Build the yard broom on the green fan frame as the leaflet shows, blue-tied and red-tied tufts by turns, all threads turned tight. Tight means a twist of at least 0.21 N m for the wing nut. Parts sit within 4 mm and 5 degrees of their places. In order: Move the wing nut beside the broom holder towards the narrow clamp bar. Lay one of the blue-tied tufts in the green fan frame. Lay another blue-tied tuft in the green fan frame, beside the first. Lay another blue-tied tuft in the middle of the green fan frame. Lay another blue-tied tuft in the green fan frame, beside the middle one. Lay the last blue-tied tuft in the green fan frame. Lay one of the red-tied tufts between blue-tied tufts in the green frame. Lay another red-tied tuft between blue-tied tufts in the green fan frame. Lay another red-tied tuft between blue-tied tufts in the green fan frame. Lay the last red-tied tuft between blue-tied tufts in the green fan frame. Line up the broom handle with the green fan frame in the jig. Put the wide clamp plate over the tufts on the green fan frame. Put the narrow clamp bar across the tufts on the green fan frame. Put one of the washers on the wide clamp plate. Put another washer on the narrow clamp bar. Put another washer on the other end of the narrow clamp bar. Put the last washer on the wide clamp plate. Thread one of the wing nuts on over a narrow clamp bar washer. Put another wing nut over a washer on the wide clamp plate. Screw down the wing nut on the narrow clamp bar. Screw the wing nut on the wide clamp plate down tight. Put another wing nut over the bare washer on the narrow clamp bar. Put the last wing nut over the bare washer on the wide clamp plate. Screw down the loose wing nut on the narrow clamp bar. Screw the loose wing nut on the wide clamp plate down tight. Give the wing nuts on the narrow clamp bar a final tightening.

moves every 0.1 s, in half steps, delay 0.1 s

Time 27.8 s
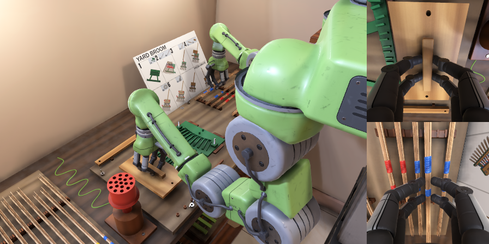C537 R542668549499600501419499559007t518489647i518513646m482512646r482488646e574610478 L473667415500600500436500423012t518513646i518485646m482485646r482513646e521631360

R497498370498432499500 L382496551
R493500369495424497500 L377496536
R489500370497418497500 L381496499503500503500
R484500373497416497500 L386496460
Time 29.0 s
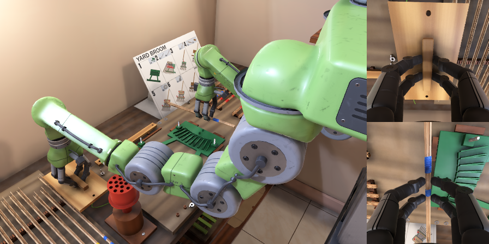C537 R520666480501600501460501408007t518489647i518513646m482512646r482488646e576628434 L415665399500600500436500423012t518513646i518485646m482485646r482513646e483619366

R404500441498416501500 L504498499
R395498447498418501500
R388498451499422502500
R385500454499428502500
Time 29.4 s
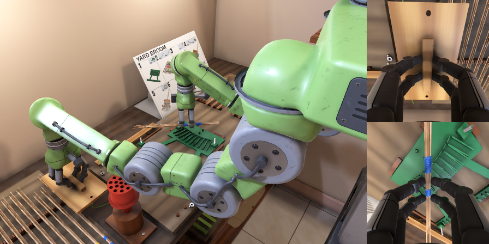C537 R498666468502600500521500402007t518489647i518513646m482512646r482488646e561626435 L415665399500600500436500423012t518513646i518485646m482485646r482513646e483620366

R395510462499442502500
R416522470499460504500
R454532484501480504500
R486534496501494504500
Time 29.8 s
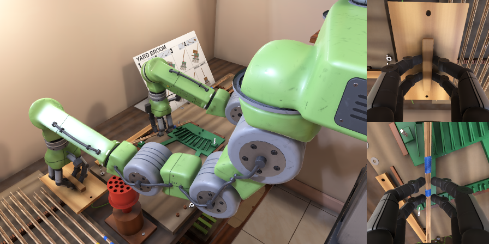C537 R477670461502600500556499417007t518489647i518513646m482512646r482488646e547625435 L415665399500600500436500423012t518513646i518485646m482485646r482513646e483620366

R502524501
hold
hold
hold
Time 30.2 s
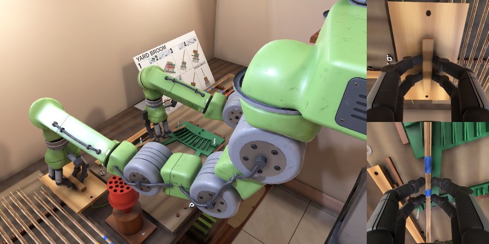C537 R476674461501600500557500418007t518489647i518513646m482512646r482488646e547627435 L415665399500600500436500423012t518513646i518485646m482485646r482513646e483620366

hold
hold
R505498503
R507498504 L506494500
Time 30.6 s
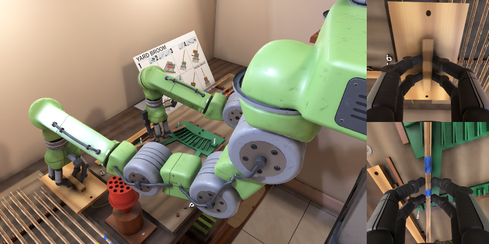C537 R476674461500600500556500417007t518489647i518513646m482512646r482488646e547627435 L415665399500600500436500423012t518513646i518485646m482485646r482513646e483620366

hold
hold
hold
R502506499500498500500
